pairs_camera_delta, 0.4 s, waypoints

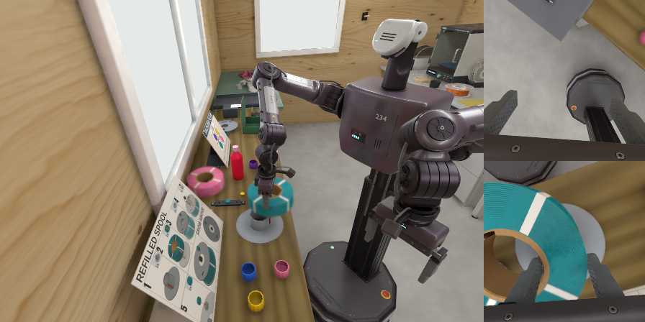R 100 153 963, 8 84 53, -24 54 -81, 53. L 329 202 533, 7 83 55, -52 -44 73, 110. Base. Camera 1675, -7 -83 -55

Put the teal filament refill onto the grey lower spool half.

R: position x=-38 y=+53 z=-23 rotation rx=+1.6 ry=-7.3 rz=-3.1 grip=-14 | L: position x=+1 y=-1 z=+0 | base forward=+0 left=+0 turn_left=+0.0
